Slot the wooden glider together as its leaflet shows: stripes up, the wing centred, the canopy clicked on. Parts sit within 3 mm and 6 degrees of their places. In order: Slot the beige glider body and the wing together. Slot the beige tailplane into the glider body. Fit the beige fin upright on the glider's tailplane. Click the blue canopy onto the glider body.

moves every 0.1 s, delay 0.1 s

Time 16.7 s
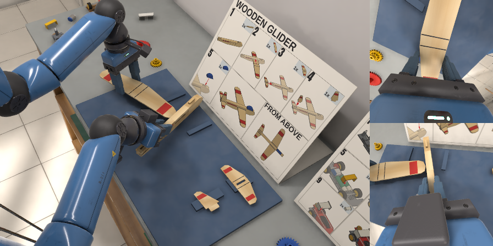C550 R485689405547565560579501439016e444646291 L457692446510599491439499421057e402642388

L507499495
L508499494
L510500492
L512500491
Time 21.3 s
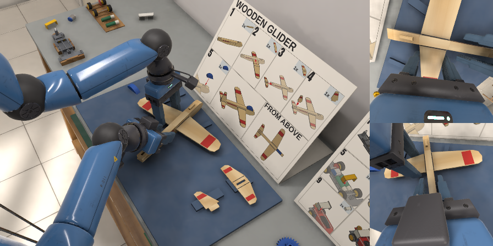C550 R485695405546565560579501439032e444646291 L487698422510599491438499421057e414640384

R497484495500500500513
R499483493500503502500 L500501500
R502485491500507505500
R508489488501512509500
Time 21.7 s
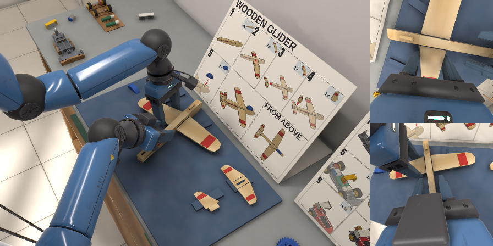C550 R485689402547566559577502436045e444646289 L487698422510599491439499421057e414640384

R514492485502518513500
R519495482502524516500
R522497480502528518500
R526498478502529519500
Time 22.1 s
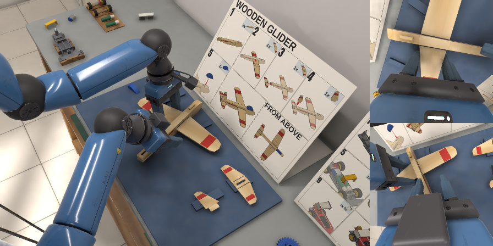C550 R491686395548575546552518416045e445646289 L487698422510599491438499421057e414640384

R529498476502530519500
R531499474503531519500
R532500473503531518500
R533500473502530518500
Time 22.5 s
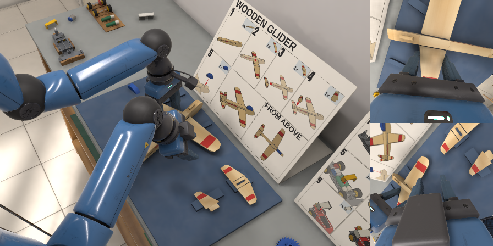C550 R504685384541586529502531405045e449645293 L487698422511599491438499421057e414640384

R534500473502530517500
R534501473502531517500
R533502474502531517500
R531502476501531517500
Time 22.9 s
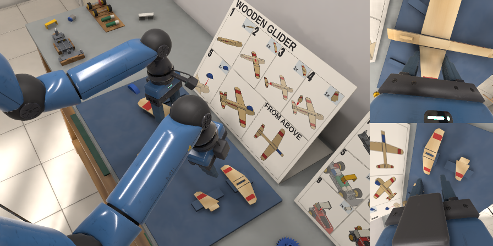C550 R519686372527595516450528418045e457643297 L487698422511599491438499421057e414640384

R529503477501531516500
R525504480501529515500
R521505483500526514500
R517506487500522511500
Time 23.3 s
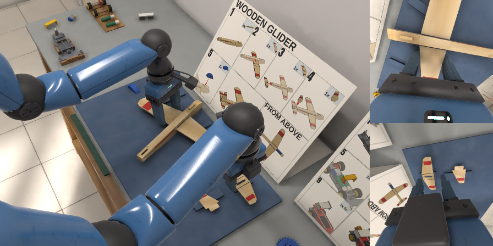C550 R531688362508599509414512450045e468639301 L487698422510599491438499421057e414640384

R513507490500517509500
R508509494499510506500
R504509497500505503500
R502508498500502501500
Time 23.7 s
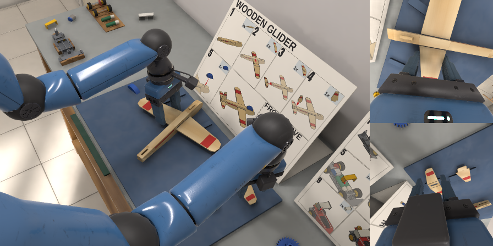C550 R536691359498600508405500470045e476635303 L487698422510599491438499421057e414640384

R501506499
hold
hold
hold
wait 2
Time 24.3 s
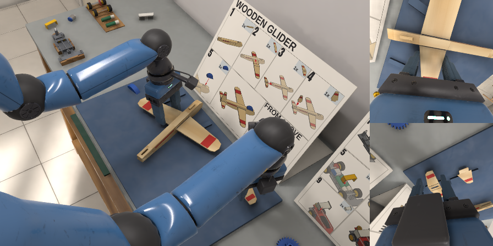C550 R536693358497600508404500471045e477635303 L487698422511599491438499421057e414640384

R501506499
R501513499499500499500
R501514499
R500512500
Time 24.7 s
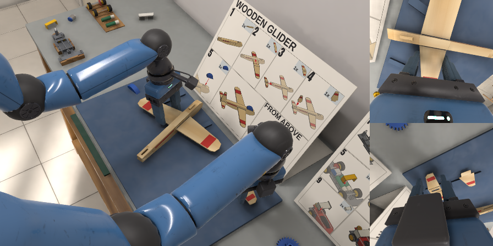C550 R537697358498600507404500471045e477635303 L487698422510599491438499421057e414640384

R500510500
R500507500
hold
hold
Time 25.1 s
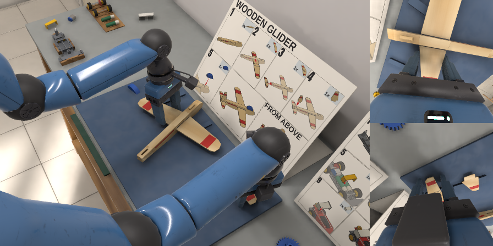C550 R537701358498600507404500471045e477635303 L487698422511599491438499421057e414640384

R500500500500501500460
R500500500500501500460
R500500500500500500460
R500500500500499500460
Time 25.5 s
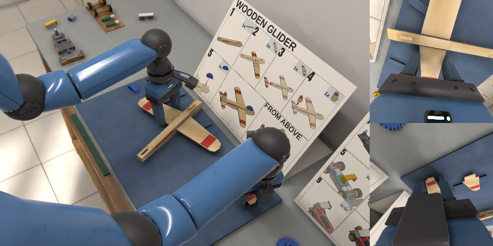C550 R537701358498600507404500471033e477635303 L487698422511599491438499421057e414640384

hold
hold
hold
R500497500
R500494500
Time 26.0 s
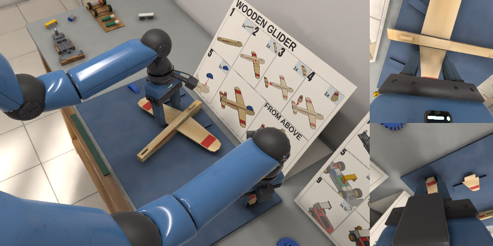C550 R537701358498600507404500471029e477635303 L487698422511599491438499421057e414640384

R500489500
R500486500
R500486500
R500489500
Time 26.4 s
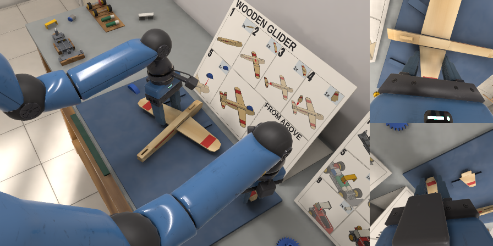C550 R537696358498600507404501471029e476635303 L487698422511599491438499421057e414640384

R500493500
hold
hold
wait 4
R497493501
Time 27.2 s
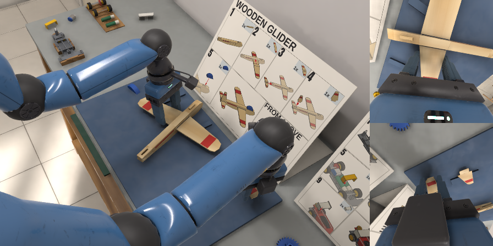C550 R537693358498600507404500471029e477635303 L487698422511599491438499421057e414640384

R492486501500499500500
R477487502500496500500
R460491504500493501500
R447497505500492501500
